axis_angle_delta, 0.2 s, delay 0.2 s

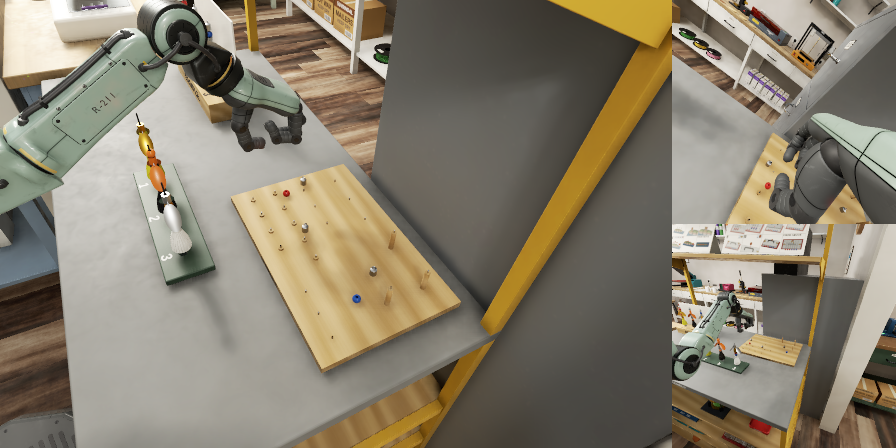R 740 -16 121, 3 0 -100, 97 -23 3, 10, tips 22 36 129, 24 77 130, 8 53 90, -13 48 80. Base. Camera 408 -553 570, 48 51 -72, 77 -64 6

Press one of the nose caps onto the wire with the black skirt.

position: 5.5 -1.7 -5.7; rotation: -0.18 -0.34 -0.92 4.1; thumb: 0.0 -0.1 0.0; index: 0.0 0.1 0.0; middle: 0.0 0.0 0.0; ring: 0.0 0.0 -0.1
base: 0.0 0.0 0.0
